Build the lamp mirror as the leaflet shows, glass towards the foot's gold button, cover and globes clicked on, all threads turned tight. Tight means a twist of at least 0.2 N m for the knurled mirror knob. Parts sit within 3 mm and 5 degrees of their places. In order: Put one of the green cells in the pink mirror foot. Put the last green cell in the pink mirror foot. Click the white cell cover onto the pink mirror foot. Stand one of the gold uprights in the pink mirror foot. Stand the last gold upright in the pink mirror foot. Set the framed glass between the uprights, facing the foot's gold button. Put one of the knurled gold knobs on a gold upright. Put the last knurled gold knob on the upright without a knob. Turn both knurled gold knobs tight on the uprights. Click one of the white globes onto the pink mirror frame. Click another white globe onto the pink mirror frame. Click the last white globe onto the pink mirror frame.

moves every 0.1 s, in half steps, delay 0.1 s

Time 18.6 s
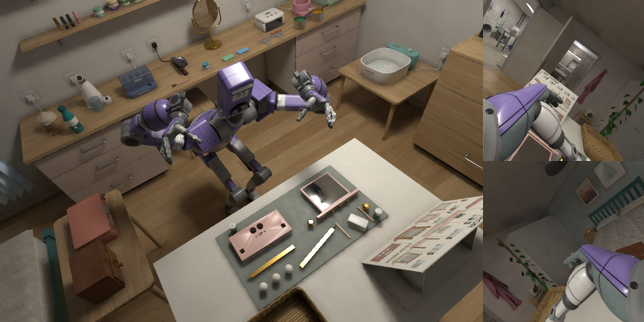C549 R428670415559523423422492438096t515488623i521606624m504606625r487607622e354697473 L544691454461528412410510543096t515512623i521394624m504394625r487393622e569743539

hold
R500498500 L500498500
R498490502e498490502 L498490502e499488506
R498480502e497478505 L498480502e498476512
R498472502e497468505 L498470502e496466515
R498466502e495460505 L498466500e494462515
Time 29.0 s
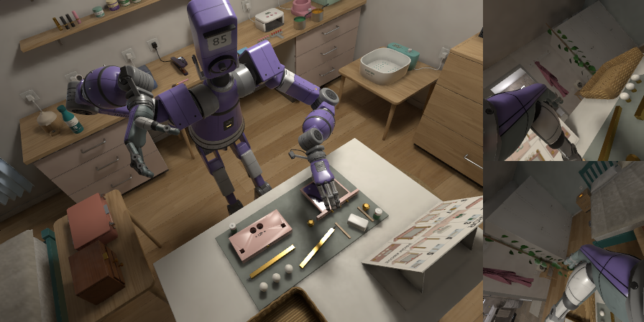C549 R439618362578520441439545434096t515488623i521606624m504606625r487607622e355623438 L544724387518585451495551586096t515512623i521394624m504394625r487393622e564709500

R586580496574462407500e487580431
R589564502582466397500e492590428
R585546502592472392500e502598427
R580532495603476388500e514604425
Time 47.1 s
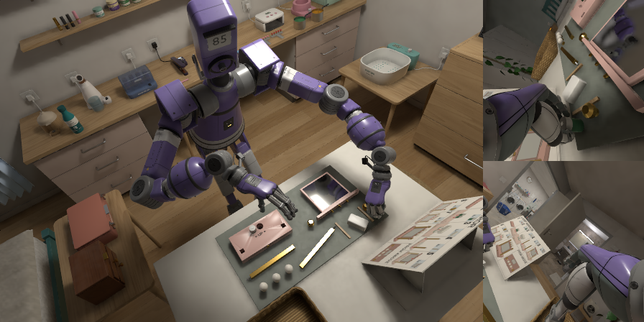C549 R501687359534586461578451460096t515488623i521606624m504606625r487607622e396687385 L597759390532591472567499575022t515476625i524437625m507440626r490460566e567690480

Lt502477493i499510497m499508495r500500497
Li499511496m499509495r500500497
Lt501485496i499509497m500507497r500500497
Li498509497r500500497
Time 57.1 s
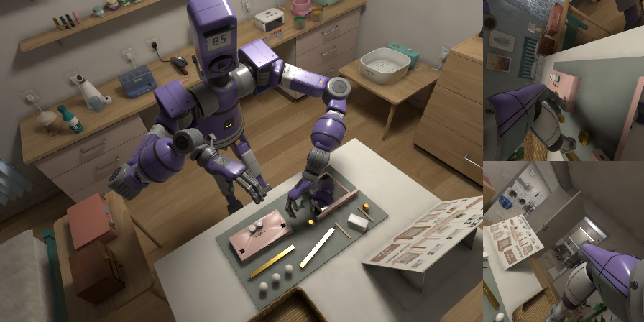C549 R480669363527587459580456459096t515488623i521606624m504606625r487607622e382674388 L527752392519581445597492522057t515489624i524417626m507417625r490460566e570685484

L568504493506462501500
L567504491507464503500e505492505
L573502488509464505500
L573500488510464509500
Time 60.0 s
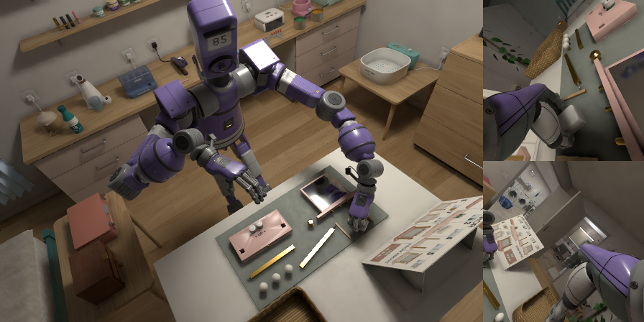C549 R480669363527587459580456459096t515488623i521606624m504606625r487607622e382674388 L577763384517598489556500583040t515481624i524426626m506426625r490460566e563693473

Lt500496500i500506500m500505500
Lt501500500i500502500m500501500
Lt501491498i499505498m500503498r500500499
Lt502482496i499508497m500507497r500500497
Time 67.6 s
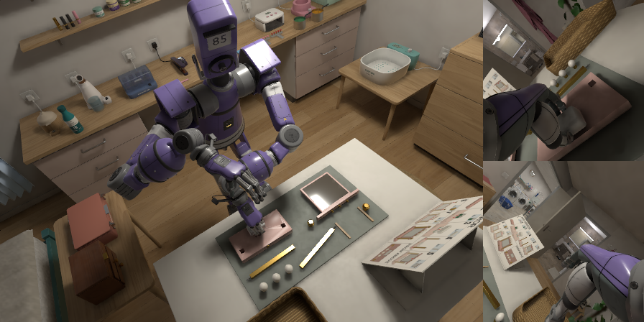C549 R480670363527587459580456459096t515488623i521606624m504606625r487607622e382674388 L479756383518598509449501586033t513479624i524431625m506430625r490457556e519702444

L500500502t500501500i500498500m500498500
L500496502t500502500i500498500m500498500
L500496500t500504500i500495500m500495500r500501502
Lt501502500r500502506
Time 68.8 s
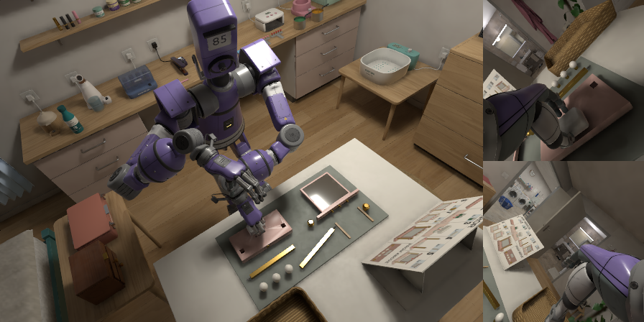C549 R480669363527587459580456459096t515488623i521606624m504606625r487607622e382674388 L479753383518598509450501586040t515480624i524426625m506425625r490460566e520701443

L563462477491492510500t500494499i500503500m500503500r500500499
L590476471488490512500t499506501i500499500m500499501r500500501e571486523
L601492471488490514500t500504501e574490530
L603500471490490514500r500500501e569496535
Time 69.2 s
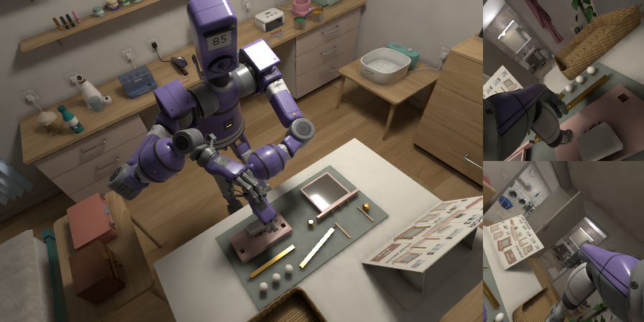C549 R480669363527587459580456459096t515488623i521606624m504606625r487607622e382674388 L493746378510599503445503583033t515476624i524428625m506428625r490460566e530698446

L603504471490490514500e559500537
L607508472490490514500e555500540
L603512475490490514500e547500539
L608514476490488514500e540502536
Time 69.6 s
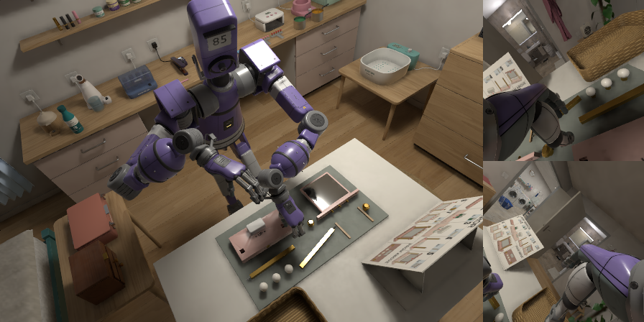C549 R480669363527587459580456459096t515488623i521606624m504606625r487607622e382674388 L514747371500600497438503579036t515479624i523428625m506427625r490460566e543697453

L604516477490488514500e534502533
L592524479492490513500
L578530481492490513500
L543536489
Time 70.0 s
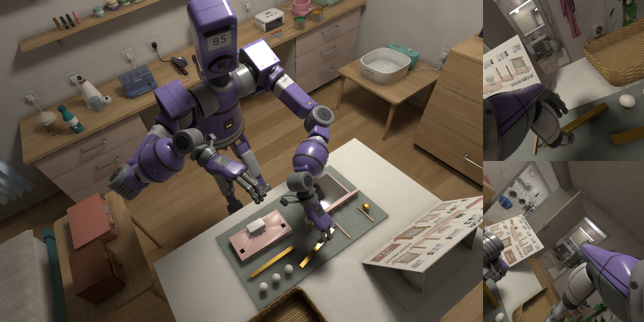C549 R480669363527587459580456459096t515488623i521606624m504606625r487607622e382674388 L535751366490599490432500573036t515479624i523428625m506427625r490460566e550698460

L517536493496496503500
L502524498
hold
L500500500500500500500
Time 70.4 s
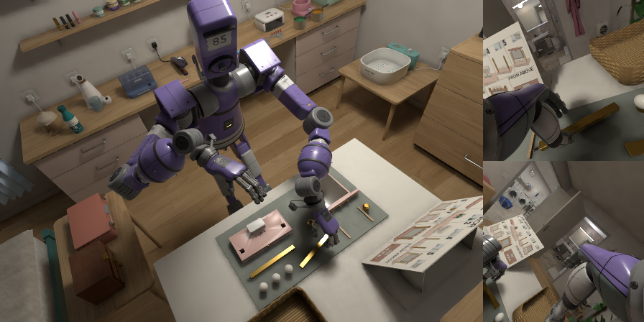C549 R480669363527587459580456459096t515488623i521606624m504606625r487607622e382674388 L539757365488598488430500571036t515479624i523428625m506427625r490460566e549701461

L500500500
hold
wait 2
L498520498500500498500t500495500i500503500m500504500
L496540499
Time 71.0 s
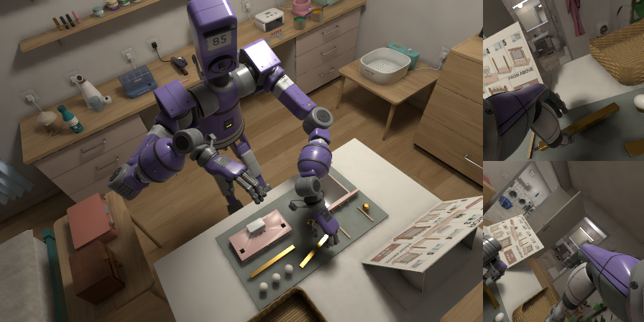C549 R480669363527587459580456459096t515488623i521606624m504606625r487607622e382674388 L539757365488598488430500571036t515479624i523428625m506427625r490460566e549701461

L494544499500500498500t500495500i500503500m500505500
L498534498t500496500i500503500m500504500
L500518498t500496500i500503500m500504500
L500506500t500496500i500503500m500505500
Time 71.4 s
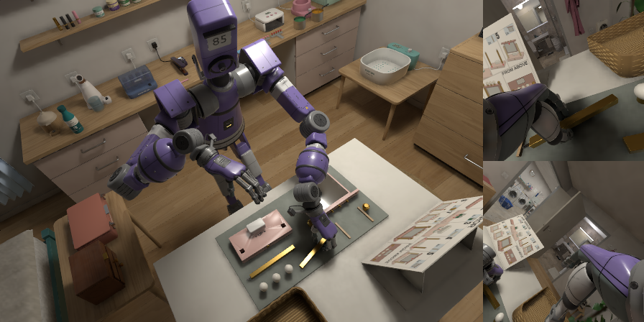C549 R480669363527587459580456459096t515488623i521606624m504606625r487607622e382674388 L538765364489599488430501572025t515472624i523432625m506434625r490460566e546704460

Lt500496500i500503500m500505500
Lt500496500i500503500m500505500
Lt500496500i500503500m500505500
Lt500498500i500503500m500505500
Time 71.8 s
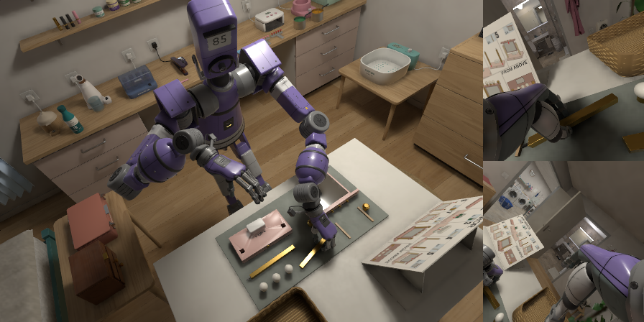C549 R480669363527587459580456459096t515488623i521606624m504606625r487607622e382674388 L538765364489599488430501572015t515468625i523436625m506439626r490460566e546704460

Lt500501500i500503501m500500499
Li500504500m500499499
Li500505500
Li500506500
Lt500493498i500502499m500502499r500500499
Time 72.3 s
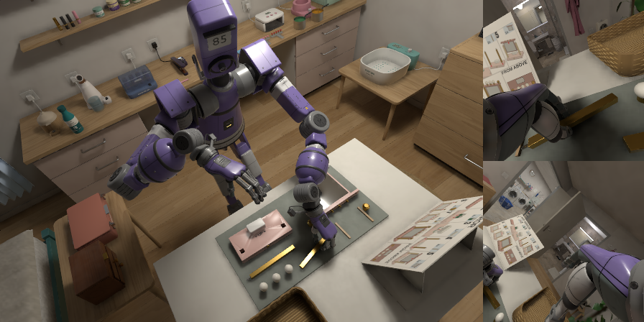C549 R480670363527587459580456459096t515488623i521606624m504606625r487607622e382674388 L538765364489599488430501572015t515469625i524440626m507439625r490460566e546704461

Lt501486496i499504498m499505498r500500497
Lt501481494i499506497m499507497
L500500500t501484495i498508497r500500497
Lr500500497
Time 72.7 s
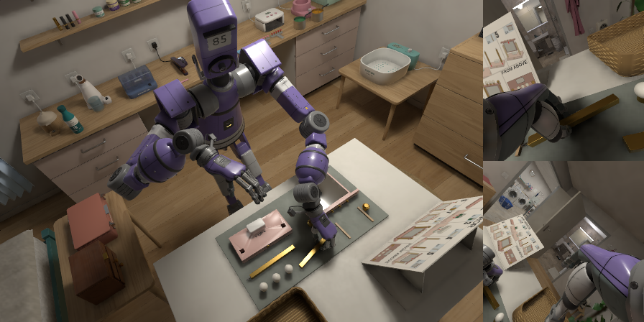C549 R480669363527587459580456459096t515488623i521606624m504606625r487607622e382674388 L538766364489599488430501571011t515466624i524440625m506440624r490460563e546704461

hold
L500496500t502485495r500500497
L500478500499504496500e512486500
L498458500499508492500r500499497e518476501
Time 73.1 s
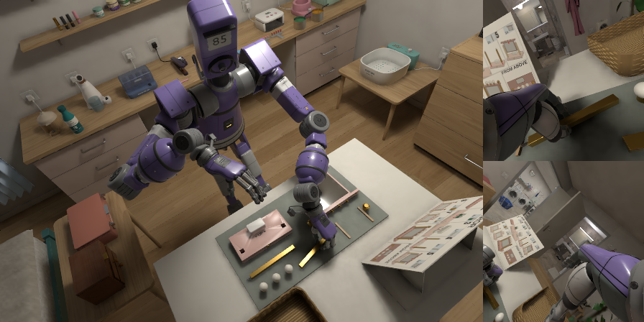C549 R480669363527587459580456459096t515488623i521606624m504606625r487607622e382674388 L538765365489599488430501572011t515467624i523441625m506440624r490460560e546704461

L494450503500516488500
L489448506503524481500
L487452508504528477500r500499498
L483452509504530475500
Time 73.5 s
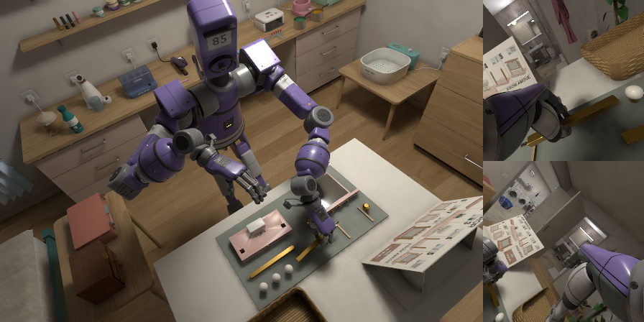C549 R480669363527587459580456459096t515488623i521606624m504606625r487607622e382674388 L537755365499599489441508580011t515466624i523441625m506440624r490459557e550700461

L482458511504528477500
L480458511504528477500
L478462512504530477500
L476466512506530477500e512470496
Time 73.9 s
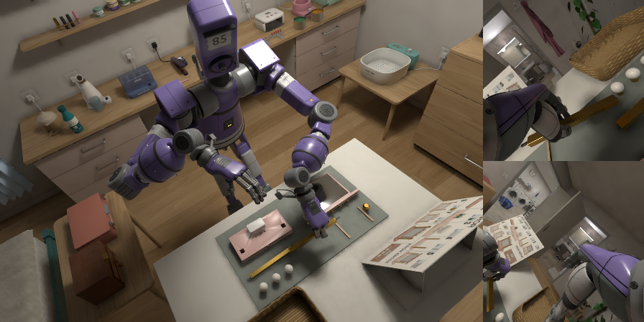C549 R480669363527587459580456459096t515488623i521606624m504606625r487607622e382674388 L534745368514598490461515591011t515466624i523441625m506440624r490458556e553695461

L474470512506530477500e509470492
L471472511504528477500e507474493
L470476513504528477500
L470476513504528477500
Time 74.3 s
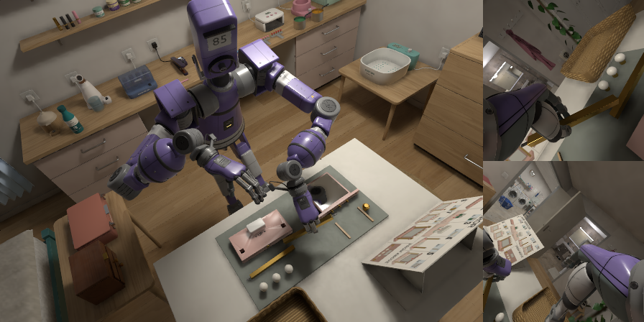C549 R480670363527587459580456459096t515488623i521606624m504606625r487607622e382674388 L528739370530595489485516598011t515466624i523441625m506440624r490458556e555689461

L470480513504528477500
L469484511504528475500
L470486513504528475500
L472486513502526475500
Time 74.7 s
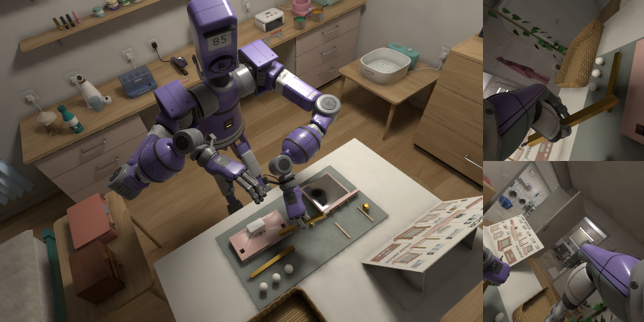C549 R480669363527587459580456459096t515488623i521606624m504606625r487607622e382674388 L523735373544589484508514599011t515466624i523441625m506440624r490458556e556685459

L472486513502528475500
L474488512500528476500
L474488512498528476500e501478494
L474490512498528476500
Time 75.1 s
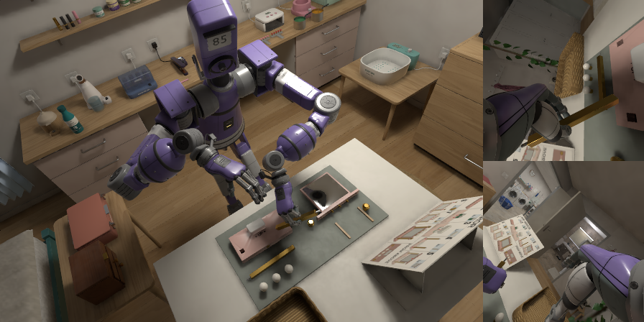C549 R480669363527587459580456459096t515488623i521606624m504606625r487607622e382674388 L517732375555579474530510595011t515466624i523441625m506440624r490458556e556682458

L474490512498528474500
L476490514496528474500
L478490514496528476500
L480492513494528477500
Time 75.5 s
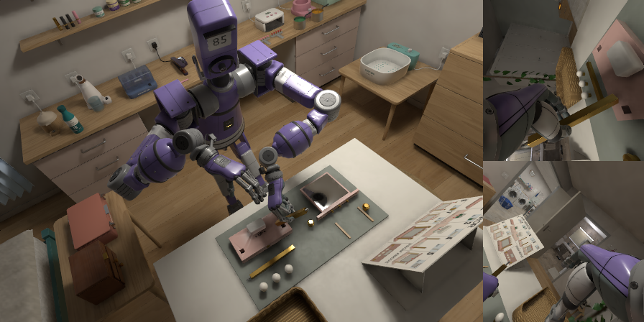C549 R480669363527587459580456459096t515488623i521606624m504606625r487607622e382674388 L512729377562567460551505586011t515466624i523440625m506440624r490458556e556678457

L482492511494526477500
L482490511492526477500
L482490513490528477500e507484505
L482492513490530477500e507484507
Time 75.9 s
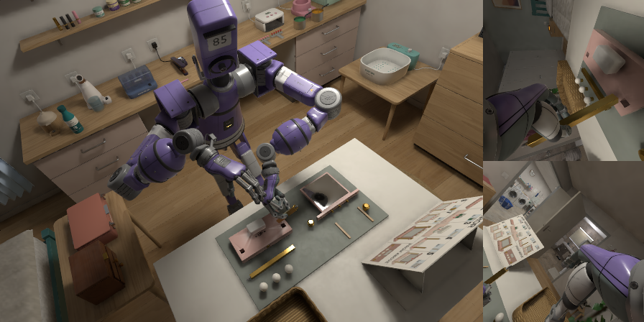C549 R480669363527587459580456459096t515488623i521606624m504606625r487607622e382674388 L508727379563554444567499574011t515466624i523440625m506440624r490458556e557676458

L484494513490528477500e510488509
L486496512489528480500t502486496i499509497r500499500e508492509
L487500510489528480500
L491504510489526482500
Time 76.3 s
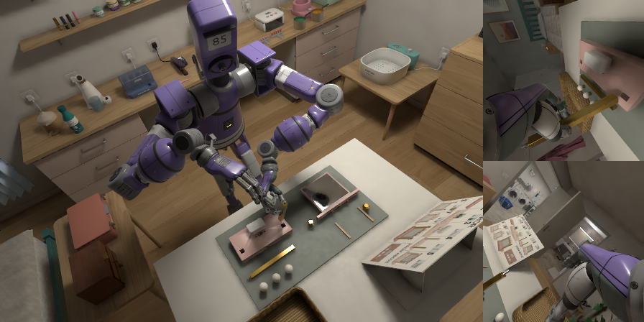C549 R480670363527587459580456459096t515488623i521606624m504606625r487607622e382674388 L504725381557538427581492559011t515467624i523441625m506440624r490457556e558674459

L495514507492518487500
L499522504494512491500
L500516500497506496500
hold
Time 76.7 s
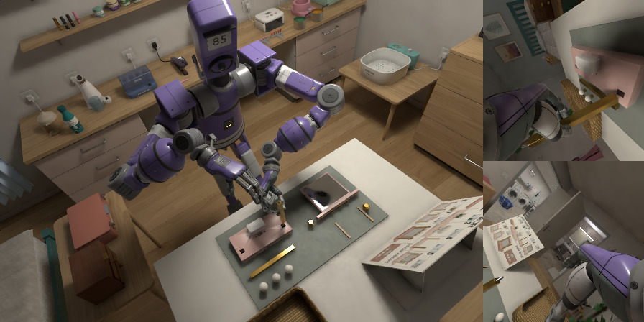C549 R480670363527587459580456459096t515488623i521606624m504606625r487607622e382674388 L503728382550529419586487549011t515467624i524441625m506440624r490457556e560675462

hold
L500500500500500500500
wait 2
L500502500
L500506500498502500500
L500510500
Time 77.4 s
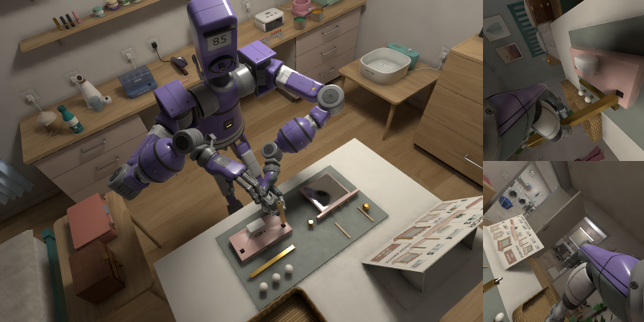C549 R480669363527587459580456459096t515488623i521606624m504606625r487607622e382674388 L503728382550529418587487548011t515467624i524441625m506440624r490457556e560676462

L500512502498502500500
L498512500498502500500
L500510500
L500510500
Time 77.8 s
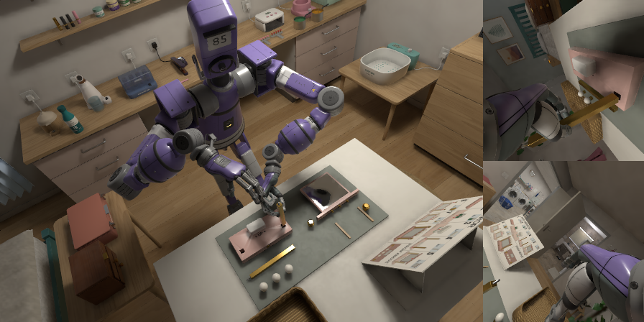C549 R480669363527587459580456459096t515488623i521606624m504606625r487607622e382674388 L503731382549528417587488547011t515467624i524441625m506440624r490457556e560679463

L500508498
L497504496
L497500492
L499500492
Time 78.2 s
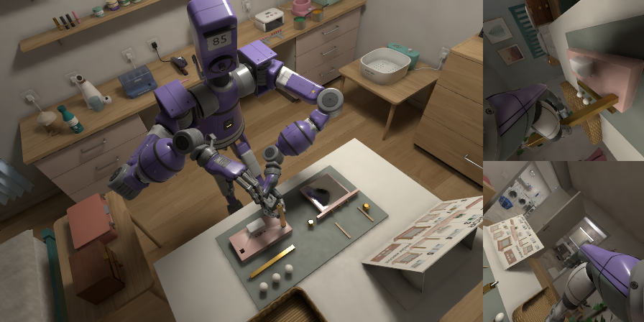C549 R480669363527587459580456459096t515488623i521606624m504606625r487607622e382674388 L503732382548528417587488547011t515467624i524441625m506440624r490457556e560680463

L500502498496500501500
L501504506492500501500
L504506512490500502500
L504506512490500504500
